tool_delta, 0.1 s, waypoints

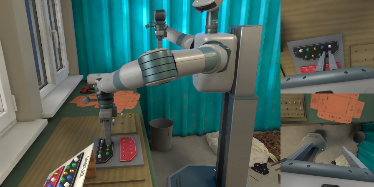R 128 201 1497, 0 100 0, 10 0 99, 128. L -156 496 895, -1 100 0, -7 0 100, 11. Base. Camera 537, -1 29 96, 100 3 0

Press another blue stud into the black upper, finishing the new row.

R501498499500500500500 L500500502501500500489 B500499500
